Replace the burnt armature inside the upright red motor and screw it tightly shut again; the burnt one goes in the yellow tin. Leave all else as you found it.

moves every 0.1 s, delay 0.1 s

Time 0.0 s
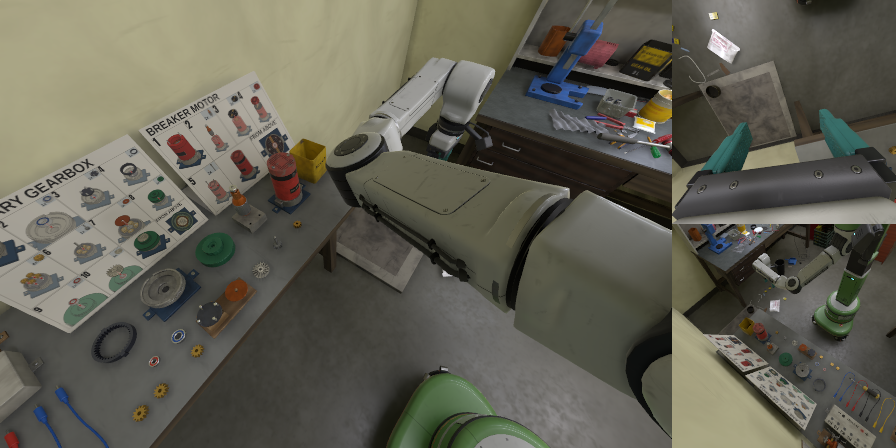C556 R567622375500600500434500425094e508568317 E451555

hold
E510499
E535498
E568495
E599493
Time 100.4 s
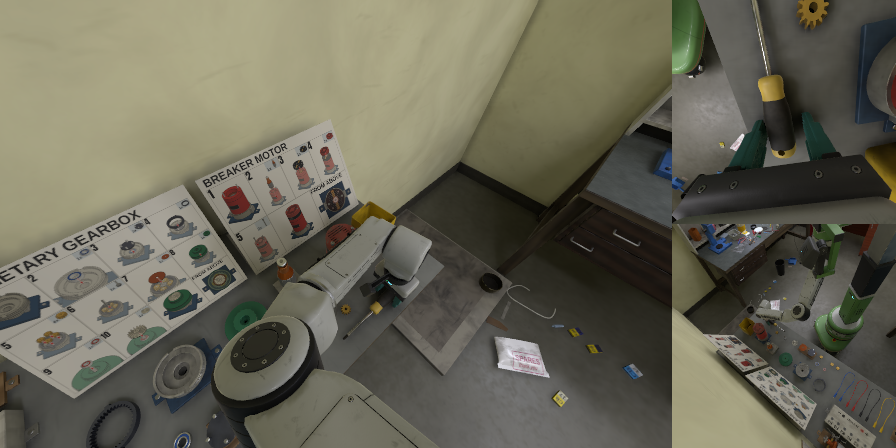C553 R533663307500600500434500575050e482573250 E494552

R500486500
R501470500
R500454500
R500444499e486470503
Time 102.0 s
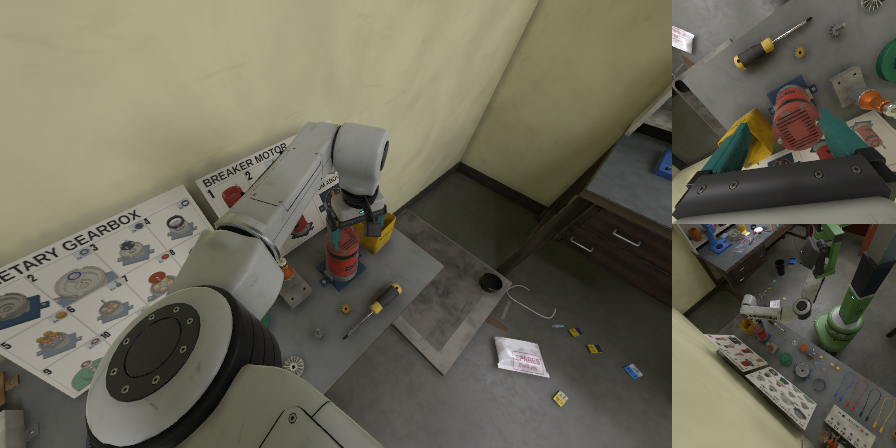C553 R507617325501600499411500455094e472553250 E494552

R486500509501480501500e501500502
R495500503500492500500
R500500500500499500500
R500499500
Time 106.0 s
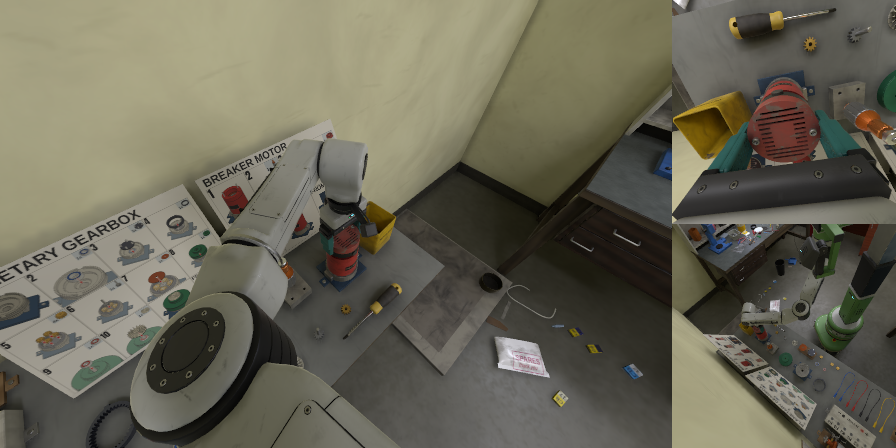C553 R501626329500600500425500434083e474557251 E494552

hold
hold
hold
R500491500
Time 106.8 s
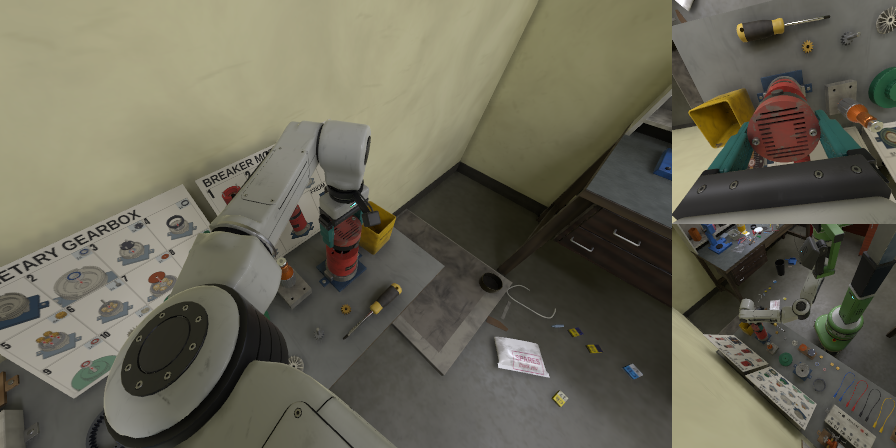C553 R502616329500600500425500434083e473554251 E494552

R546478504e511489520
R560490505e518496526
R563497505e523501528
R563502504e527504529
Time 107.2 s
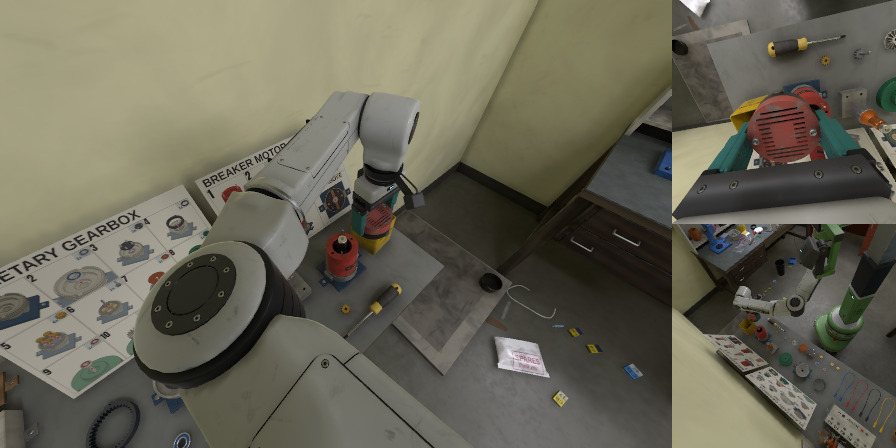C553 R521609330500600500425500434083e477549258 E494552

R562506504e529507528
R554519504e529512524
R543533503e527519517
R527544502e521524508
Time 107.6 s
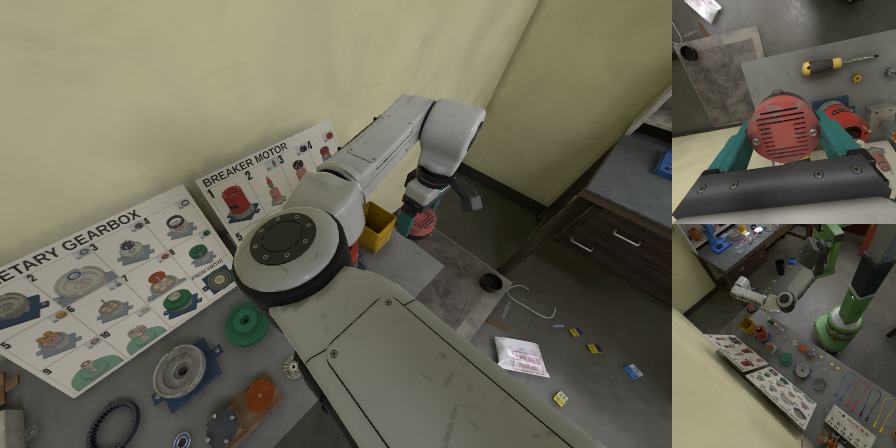C553 R548617332500600499425499434083e492555272 E494552

R514550501e515526501
R504554500e511526497
R500554500e510526495
R499553500e512525496
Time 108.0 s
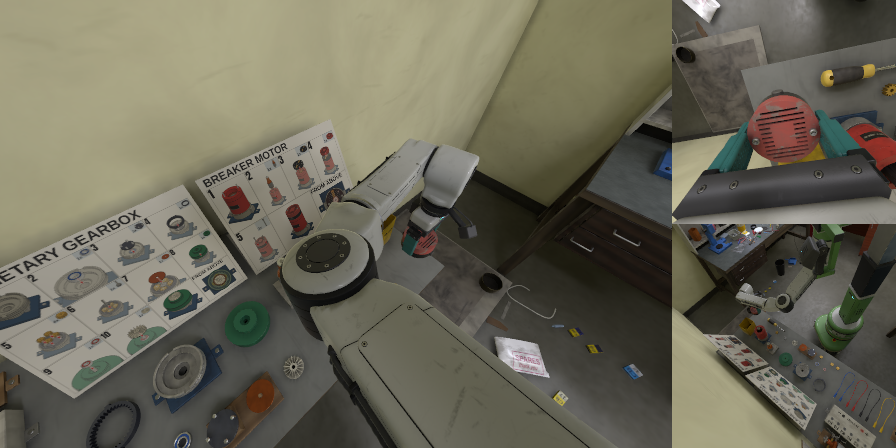C553 R551636332500600499425500434083e496563272 E494552

R500549500e513523496
R500537499e511518497
R499525499e507512497
R500517500e505507499
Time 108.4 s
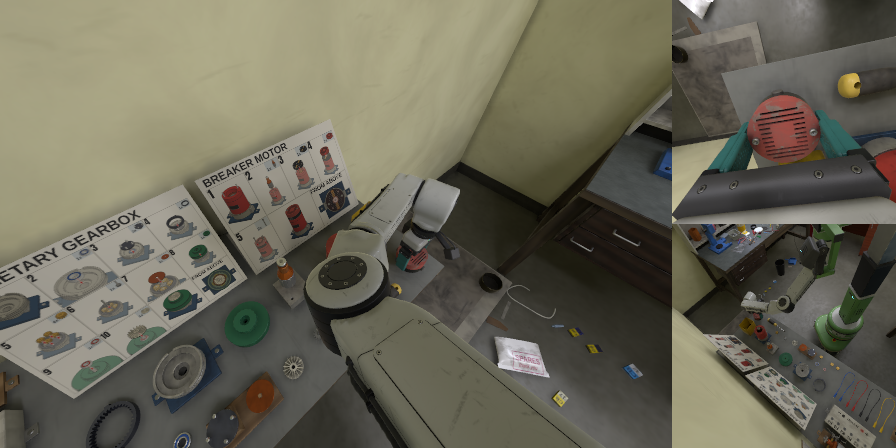C553 R551656332500600500425500434083e502574270 E494552

R500513500501500500511
R500507500
hold
hold
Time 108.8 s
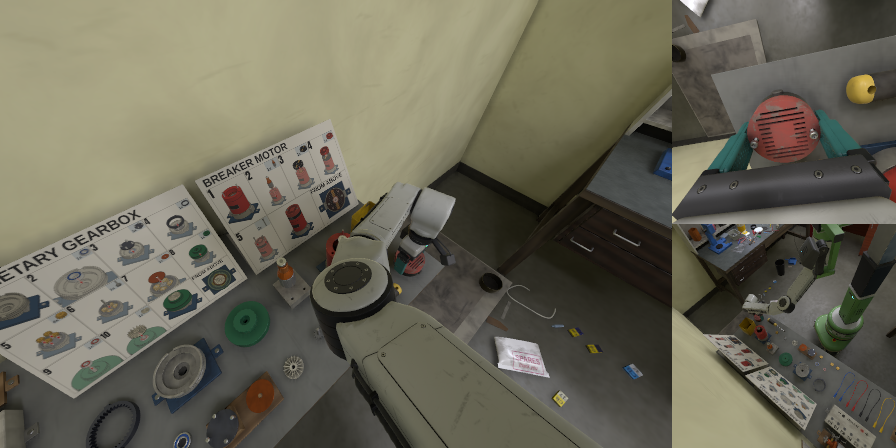C553 R551660332500600500425500434083e503575269 E494552

hold
hold
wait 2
R500485500
R500468500
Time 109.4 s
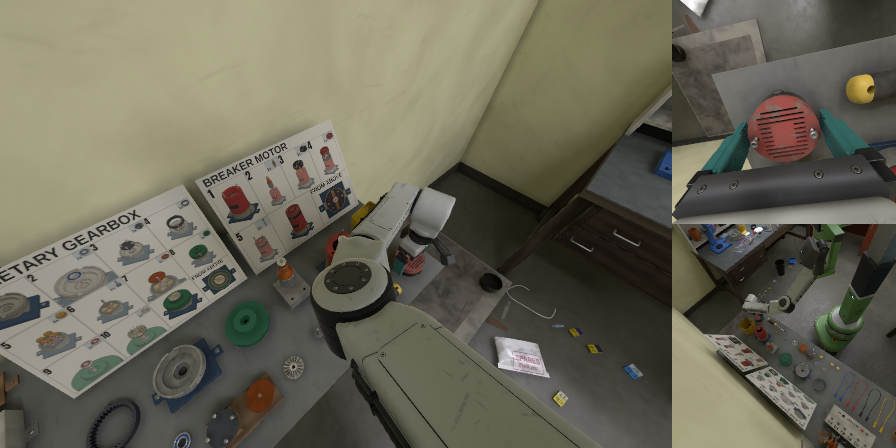C553 R551659332500600500425500434094e502574269 E494552

R500451500
R499441500e484471505
R496435499e483467505
R489437499499500500460e482468502
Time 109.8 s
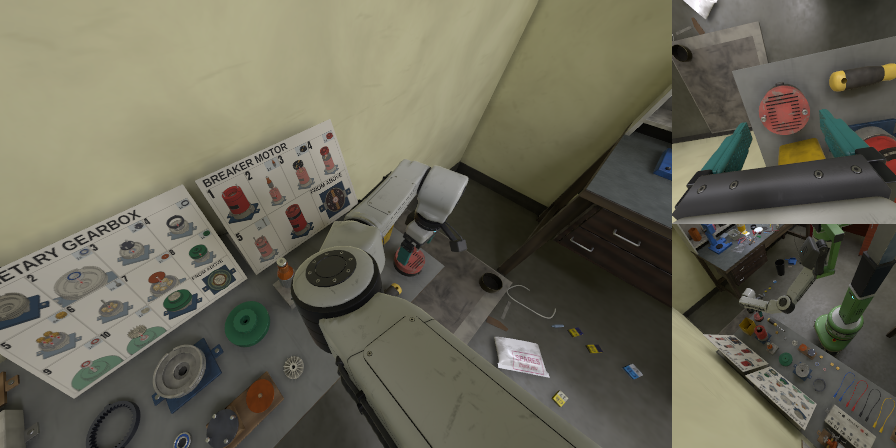C553 R551638332500600501425501434094e496564271 E494552

R471450497499500500460e476475492
R453465496499500500460e471481483
R441482495499500500460e469488475
R437494495500500500465e471494472
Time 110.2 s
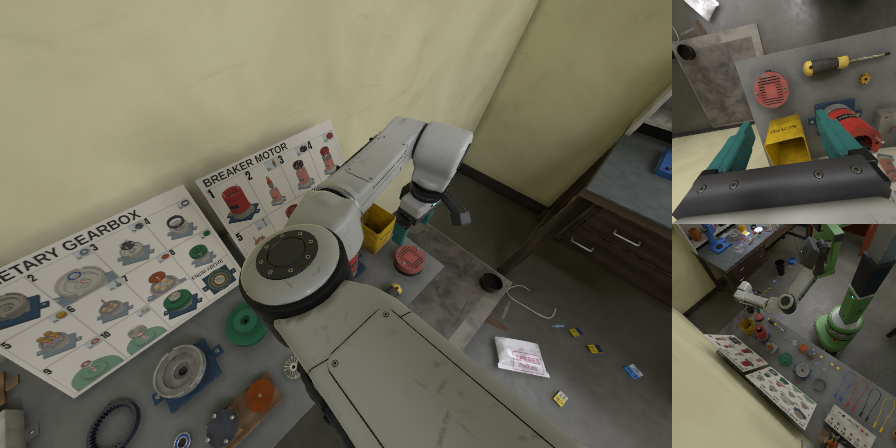C553 R540620331500600500425500434081e487556267 E494552

R435501495e473497470
R436501495e477497473
R446500495e483497479
R460500496e489497486
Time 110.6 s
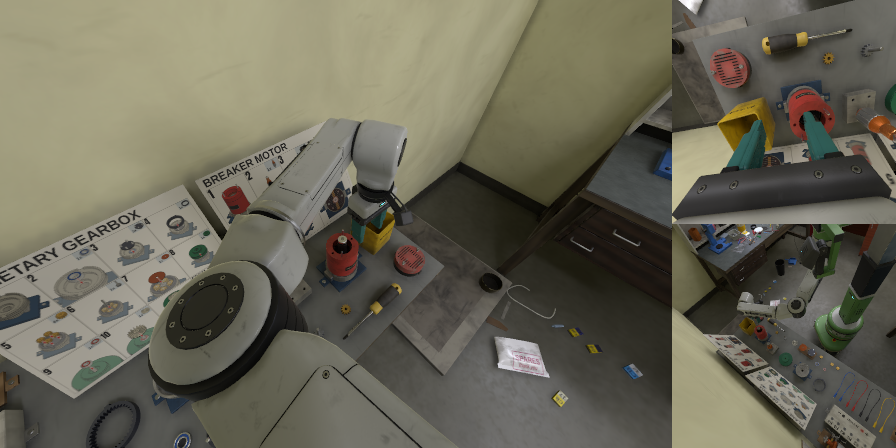C553 R513619329500600500425500434049e476554255 E494552

R478500498
hold
hold
R500500500
